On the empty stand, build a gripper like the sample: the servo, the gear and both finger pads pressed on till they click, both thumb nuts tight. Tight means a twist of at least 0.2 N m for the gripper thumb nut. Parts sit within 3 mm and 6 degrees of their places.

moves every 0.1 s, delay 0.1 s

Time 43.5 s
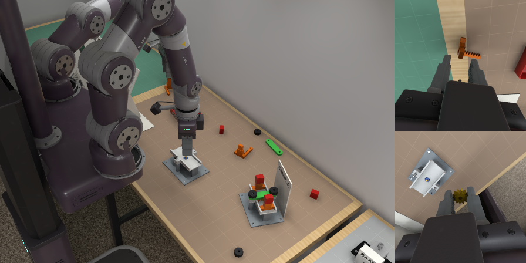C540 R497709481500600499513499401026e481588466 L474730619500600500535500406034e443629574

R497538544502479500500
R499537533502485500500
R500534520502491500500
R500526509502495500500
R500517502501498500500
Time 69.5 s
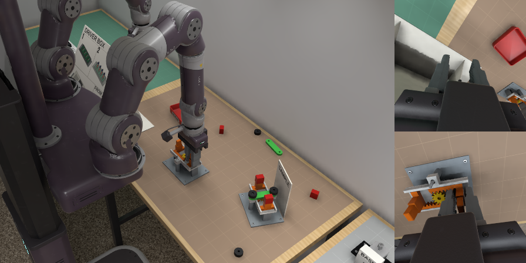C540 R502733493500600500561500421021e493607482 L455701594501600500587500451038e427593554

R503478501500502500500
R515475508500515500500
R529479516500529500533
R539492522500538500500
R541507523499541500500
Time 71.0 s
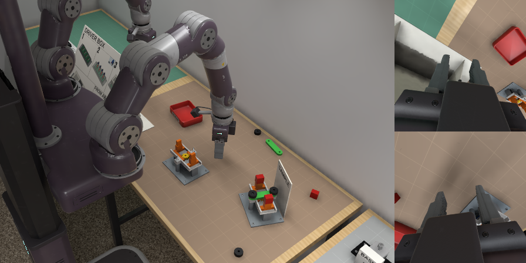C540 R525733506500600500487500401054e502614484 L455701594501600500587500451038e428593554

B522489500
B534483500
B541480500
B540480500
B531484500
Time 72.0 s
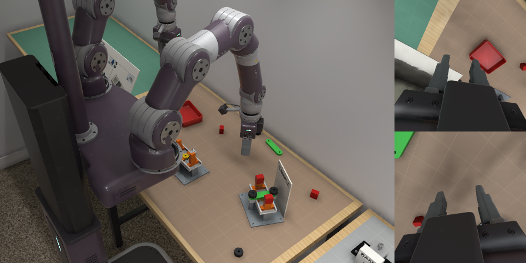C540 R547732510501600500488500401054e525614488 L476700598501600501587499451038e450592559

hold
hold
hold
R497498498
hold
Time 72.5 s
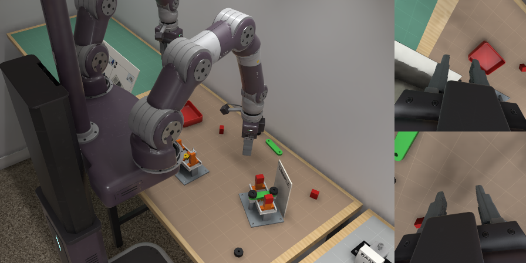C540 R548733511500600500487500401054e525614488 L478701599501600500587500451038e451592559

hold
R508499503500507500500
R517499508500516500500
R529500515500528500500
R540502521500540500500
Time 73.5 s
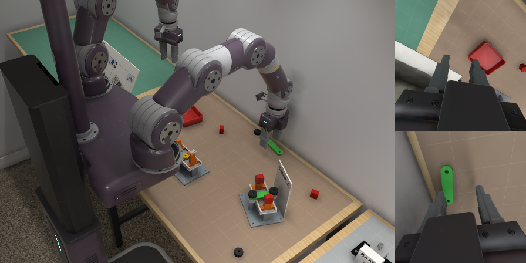C540 R571738523499600499422499438054e535631492 L478701599501600500587500451038e451593559

hold
hold
hold
R502502501
R504504502500500499500
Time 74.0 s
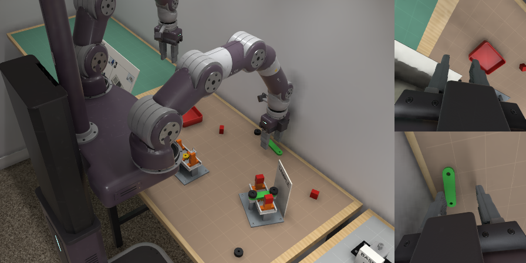C540 R571739523500600500421500439054e535632492 L478701599501600500587500451038e451593559

R505504502
R504504502
R503508501
R500513499500499500500
R499512499
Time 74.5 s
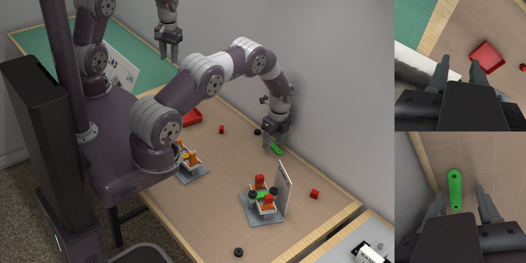C540 R573744525500600500421500438054e536637493 L478701599501600500587500451038e451593559

R499508499
R500503499
hold
hold
R499499499500500500460
R499499499500500500460
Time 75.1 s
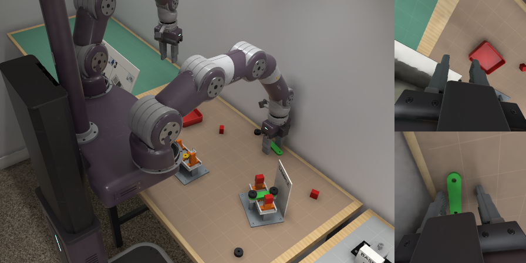C540 R573746525500600500421500438054e537639493 L478701599501600500587500451038e451593559

R500499499500500500460
R500500499500500500479
hold
hold
R498490499
R494480499501498500500
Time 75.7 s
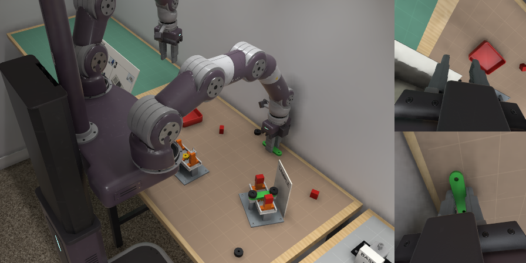C540 R573746524500600500421500438021e536638493 L478701599501600500587500451038e451593559

R478474499501489500500
R461474498500480500500
R449479498500474500500
R445486498499472501500
R446491498499472501500
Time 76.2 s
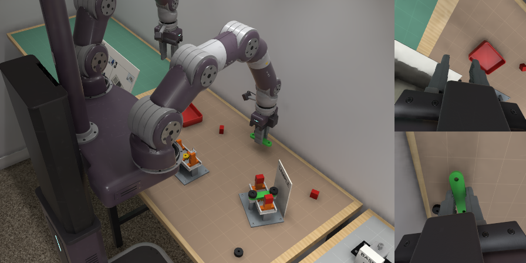C540 R556735524502600501444502417021e525620494 L478701599500600500587500451038e451593559

R449494498500474501500
R457496497500478501500
R466498497500482501500
R476499498500487501500
R485499499500492501500
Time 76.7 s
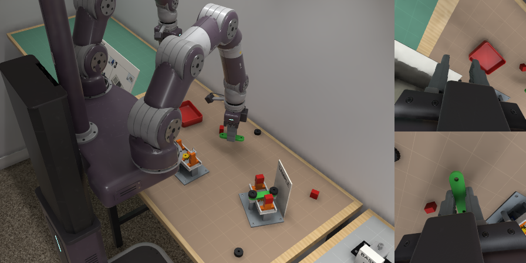C540 R533733523501600501482501402021e514613496 L478701599500600500587500451038e451593559

R492499499
hold
hold
hold
B498496500
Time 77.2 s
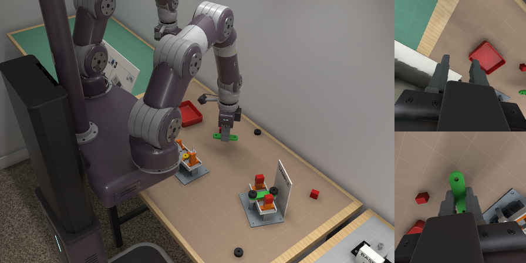C540 R530732523500600501487501401021e513613496 L478701599501600500587500451038e451593559

B491486500
B483473500
B476463500
B473459500
R500499496 B474461500
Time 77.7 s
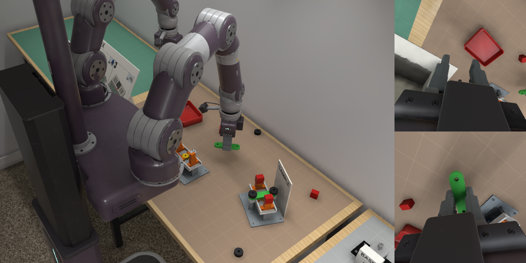C540 R532732505500600501487501401021e515613479 L479701580501600501587500451038e452592541

B480468500
B488482500
hold
hold
hold
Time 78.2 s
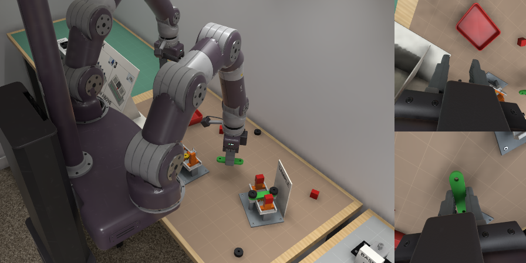C540 R532733495500600501487501401021e516613469 L480701571500600500587500451038e453593531

hold
hold
hold
hold
hold
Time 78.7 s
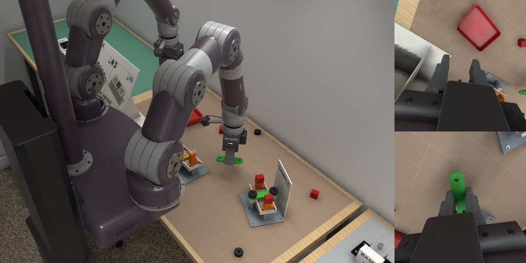C540 R532732495500600501487501401021e516613468 L480701570501600501587500451038e453593531

R498489500499499500500
R493477499499496500500
R479467501499487500500
R464464504500478500500
R452471506500471500500
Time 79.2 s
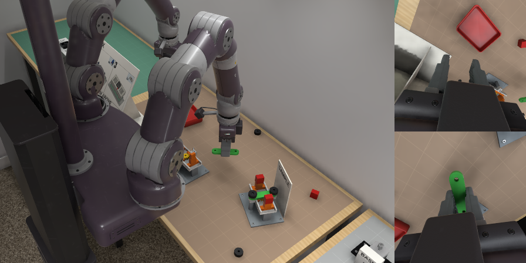C540 R524720496501600500505500400021e507603465 L480701571500600500587500451038e453593531

R446483507499467501500
R444495508499466501500
R448505507500468502500
R464517503500477502500
R481525501500488501500
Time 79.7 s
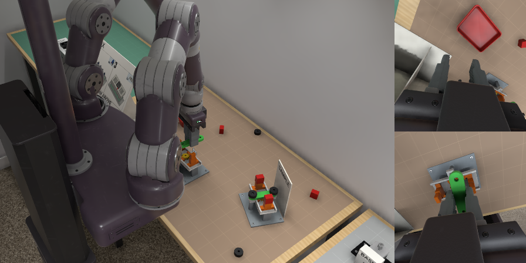C540 R498719500501600500557499418021e491601468 L480701571501600500587500451038e453593531

R493522499
R498515499
R499507498
R499502498
hold
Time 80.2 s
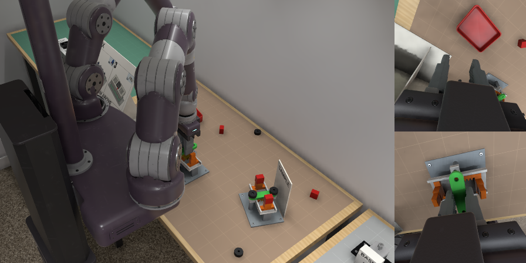C540 R496727500500600500560500420021e491606472 L480701571501600500587500451038e453593531

hold
hold
R500500501501499500500
R500501502
hold
R500500500
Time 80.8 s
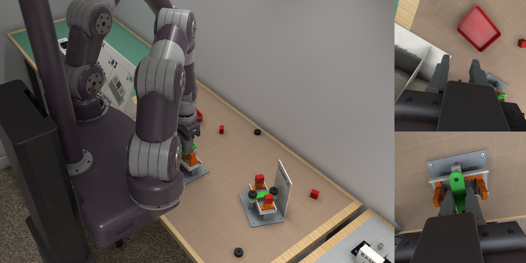C540 R496727501500600500561500421021e491607473 L480701571501600500587500451038e453593531

R500501499
R500503499
R500504499
R499503498
R499501498
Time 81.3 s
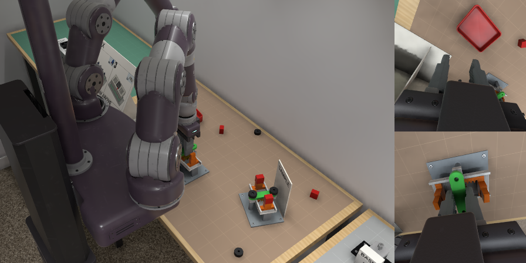C540 R496729501500600500561500420021e491608474 L480701571501600500587500451038e453593531

R500501499
hold
hold
R500503499
R500507499
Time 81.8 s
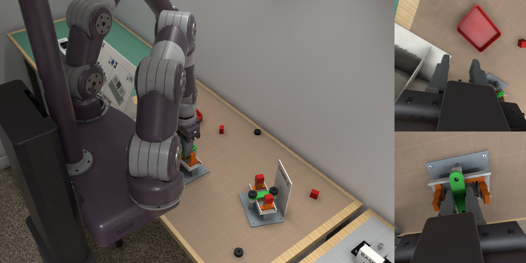C540 R496729501500600500561500420021e491609474 L480701571501600500587500451038e453593531

R500507499
R500504499
R500502499
R500501499
R500501499
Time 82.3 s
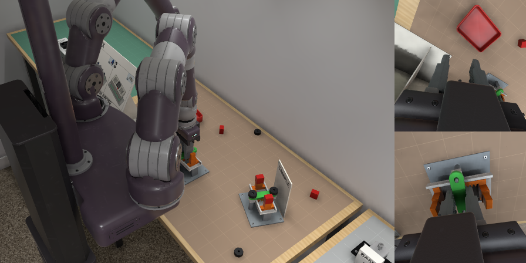C540 R496732501500600500561500420021e491611475 L480701571501600500587500451038e453593531

hold
hold
R500500499500500500514
R500500499500500500510
hold
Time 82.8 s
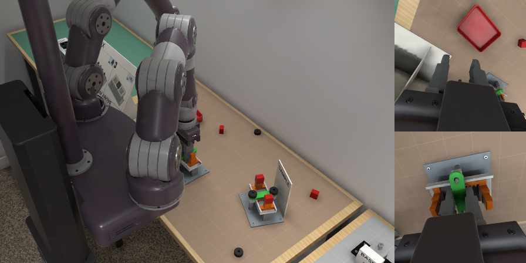C540 R496733501500600500561500420034e491611475 L480701571501600500587500451038e453593531

hold
R499499498
hold
hold
hold
R500489498 L508504494500498500500
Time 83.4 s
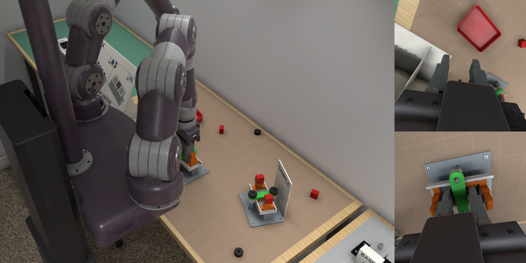C540 R496733501500600500561500420031e491611475 L480701571501600500587500451038e453593531

R500477498 L518509489500495500500
R502467499 L530516484500493500500
R507462497500499500514 L540522479500490500500
R524463492500497500500 L545526477500489500500
R541467487499494500500 L546527476501489500500
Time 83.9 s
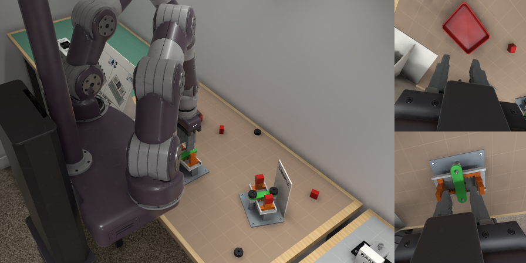C540 R498718500500600501562501421045e493598466 L494710564500600500593500463038e466601530

R551472484499493500500 L546528476501489499500
R554477482499493500500 L545529477500489498500
R555481481500492500500 L542528478500489498500
R556483481500492499500 L539528479500490499500
R557486481499492499500 L532526483500492499500
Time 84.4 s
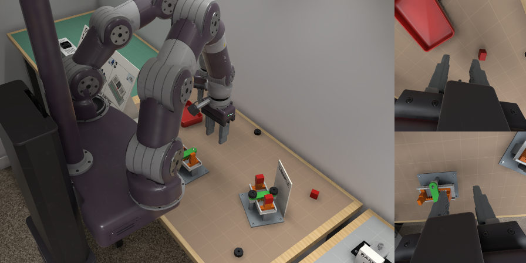C540 R526705492499600501572501430045e507592454 L519725552499600500598501482038e483617526

R557489482499492499500 L524522488500494499500
R558493482499492499500 L515516492500496499500
R559495481499492499500 L508511495
R558499481500492499500 L502506498
R558504481500492499500
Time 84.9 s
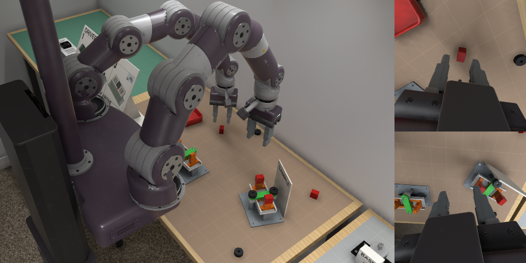C540 R558701483499600501581501441045e523596449 L528735548499600500600501490038e488626525

R558510481500492499500
R556516482500492498500
R552525483500492498500
R547533484500493498500
R538542487500495499500
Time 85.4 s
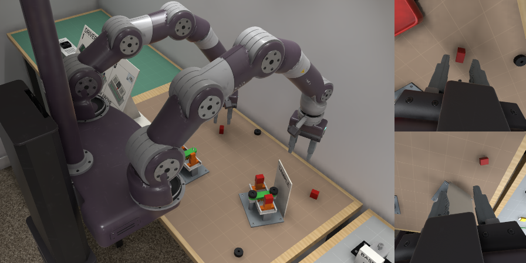C540 R587710474499600501589501454045e541613446 L528735548500600500600500490038e488626525

R528547490500496499500
R518544494 L499499500
R509538496500499498500
R503528498
R500518499
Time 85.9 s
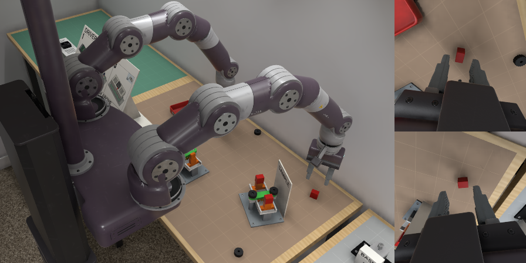C540 R599732470499600500591501458045e550633447 L529735548500600500600500490038e488626525

R499508499
R499502500
hold
hold
hold
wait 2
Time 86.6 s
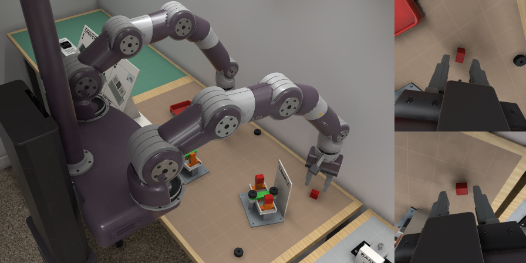C540 R599735470500600500591500459045e550635447 L529735548500600500600500490038e488626525

R498498500 L498499501
hold
hold
hold
L499506498501500499490
L500514496501501499500
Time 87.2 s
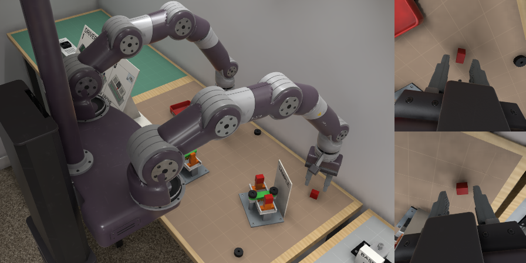C540 R599735470500600500591500459045e550634447 L528736548500600500600500490036e488626525

L499518497
L499517499
L499513499
L499508499
hold
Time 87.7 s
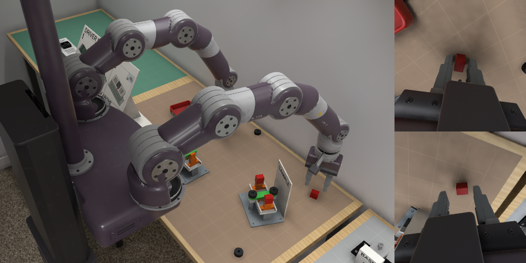C540 R599735470500600500591500459045e550634447 L528745547500600501599500489028e490633525

L499500500
hold
L499499500500500499472
hold
hold
hold
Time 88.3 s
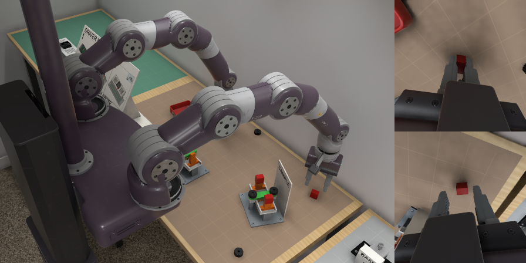C540 R599735470500600500591500459045e550634447 L528745547501600501599499489015e490632525

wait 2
L497489498499501501500
L493477494499503501500
L483467484499509501500
L472463473500516501500
L465463465500521501500
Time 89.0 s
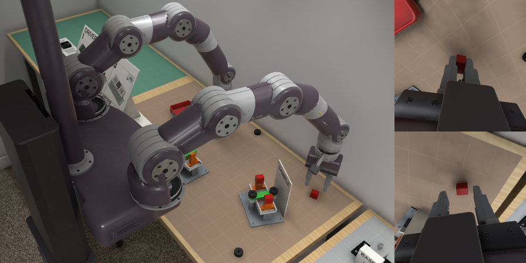C540 R599735470500600500591500459045e550634447 L524735542501600500598500480015e485618521

L461467462499523501500
L459472460499524501500
L458475460499524501500
L459479460499524501500
L460484461499524502500
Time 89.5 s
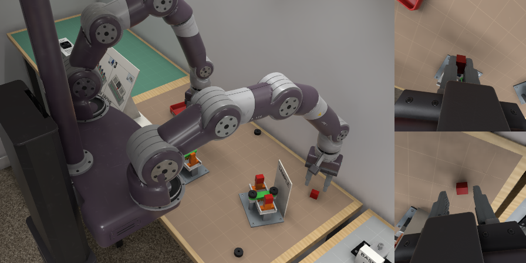C540 R599735470500600500591500459045e550635447 L504719522501600501581500441015e473597508

L464493466499521502500
L471501473499516501500
L483508484499510500500
L492510493
L497507498
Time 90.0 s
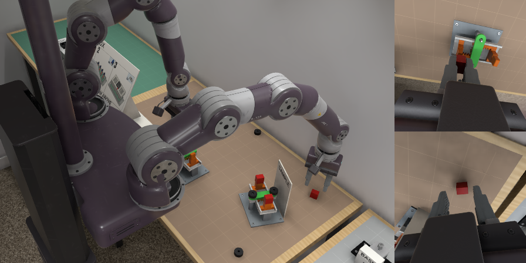C540 R599735470500600500591500459045e550635447 L490719508500600500560500420015e470595502

hold
R498499500
hold
hold
hold
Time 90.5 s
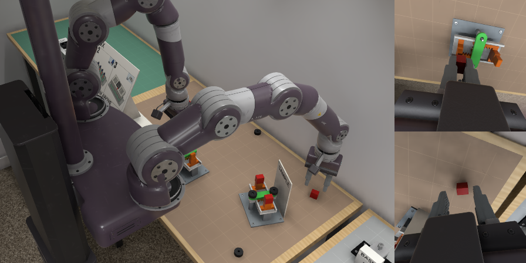C540 R599735470500600500591500459045e550635447 L490720507500600500560500420015e470595502

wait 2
L499500501
L499501503500500499500
hold
L499501500
L499502500
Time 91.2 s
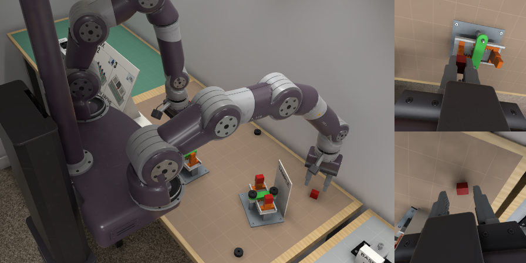C540 R599735470500600500591500459045e550635447 L490720508501600500560500420015e471596502

L499503500
L499503500
L499503500
hold
hold
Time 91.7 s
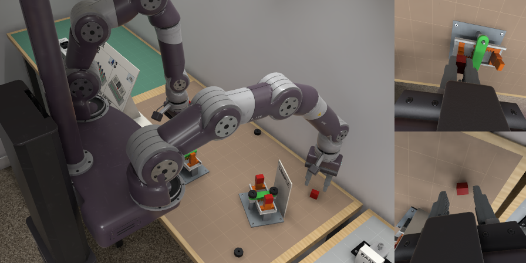C540 R599735470500600500591500459045e550635447 L490722508501600500560500420015e472597503

hold
L499506499
L499511499
L499510500
L499506500
L498504500
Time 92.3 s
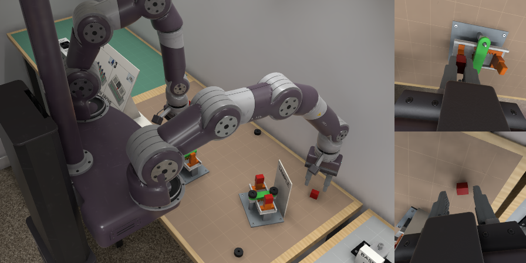C540 R599735470500600500591500459045e550635447 L490726508501600500560500420015e475600504

L498503500
hold
L499503500
hold
hold
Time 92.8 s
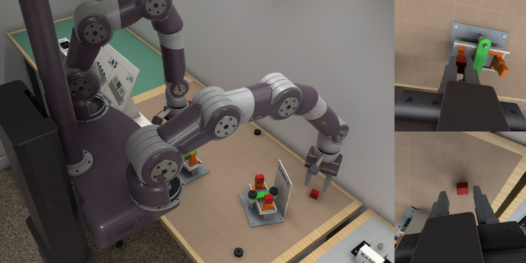C540 R599735470500600500591500459045e550635447 L490726508501600500560500420015e475601504

L498500500
L498498500
hold
L499497499
hold
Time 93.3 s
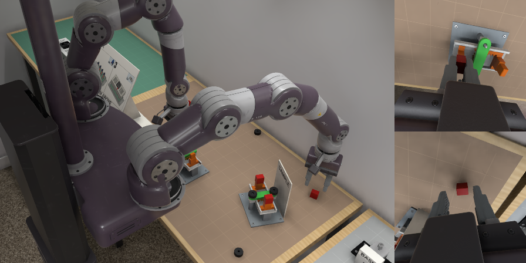C540 R599735470500600500591500459045e550635447 L490726508501600500560500420015e474600504

hold
hold
L499501500
L499503500500500500514
L499502500500500499510
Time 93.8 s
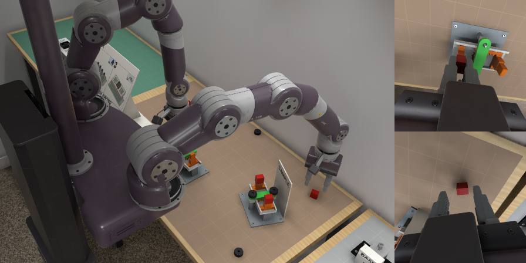C540 R599735470500600500591500459045e550635447 L490726508501600500560500420029e475601504

hold
L498499500500500500500
hold
hold
hold
L498488504500499500540
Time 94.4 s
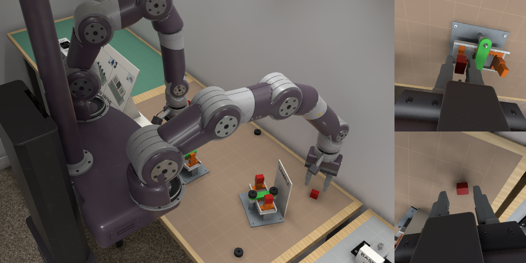C540 R599735470500600500591500459045e550635447 L490727508501600500560500420025e475601504

L497477510500496500540
L493476528500490500540
L489482546500483501540
L487493557500479501525
L487504561500478501500
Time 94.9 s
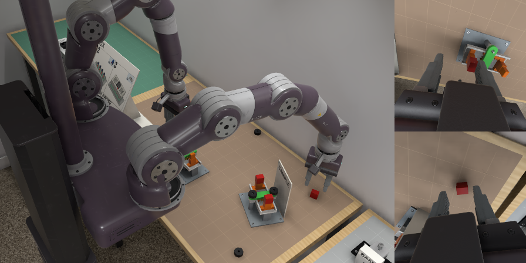C540 R599735470500600500591500459045e550635447 L487717522501600500574499432068e465594514

L487512561501478500500
L486516560501478500500
L486518557501479501500
L487519555502480501500
L489518548502482500500
